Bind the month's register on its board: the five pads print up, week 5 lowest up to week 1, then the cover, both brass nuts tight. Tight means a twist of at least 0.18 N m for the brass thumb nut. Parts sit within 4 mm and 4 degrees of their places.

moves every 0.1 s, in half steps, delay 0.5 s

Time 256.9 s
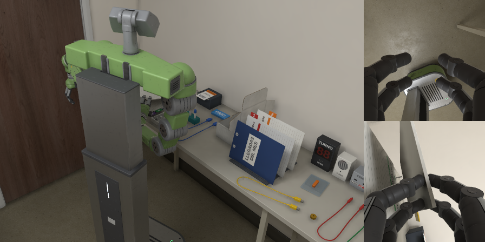C534 R458775725515484598512402482000t518494645i518509646m482509646r482494645e488765600 L355774719500600500587500550033t518525647i518475647m482475647r482525647e400729658

R500502496
R500504496504500498500
R501508497
R501512497
R501512497
R500514496496500500500
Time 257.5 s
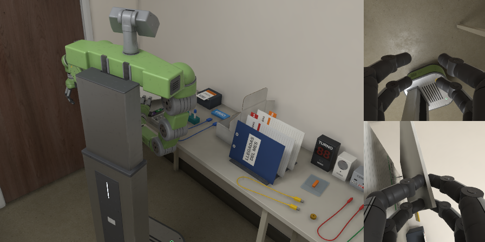C534 R459776725515484598512402482000t518494645i518509646m482509646r482494645e488765600 L355774719500600500587500550033t518525647i518475647m482475647r482525647e400729658

R501514497487498501500
R500514496480498500500t500517491i500461469m500459465r500531482
R500512496478498501500
R498512496478496501500
R498512496480496500500
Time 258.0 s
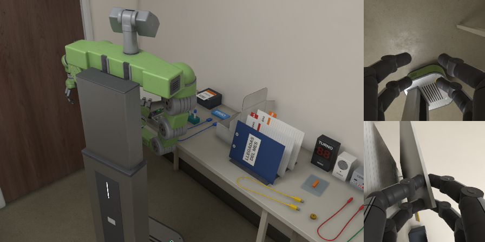C534 R459779725515484598511402482000t518494645i518509646m482509646r482494645e487765601 L355774719500600500587500550033t518525647i518475647m482475647r482525647e400729658

R498508496484498499500t500519490i500463471m500461467
R499506498488498499500
R499500498
R501498497498500501500
Rt500520490i500464473m500462468r501533480
